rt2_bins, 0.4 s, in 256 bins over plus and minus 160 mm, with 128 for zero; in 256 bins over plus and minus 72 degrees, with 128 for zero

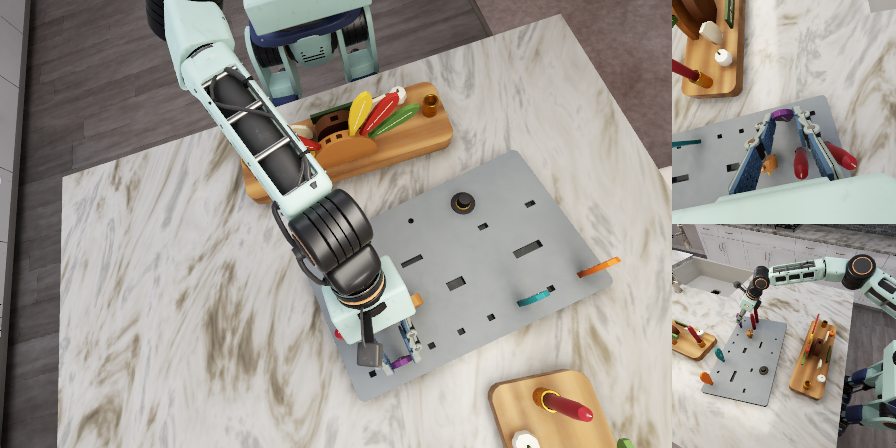R 825 64 102, 48 13 -87, 25 -97 -1, 33. Camera 811 76 700, -33 -11 -94, 16 97 -17

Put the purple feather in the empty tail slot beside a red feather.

0 128 128 143 128 128 128 205
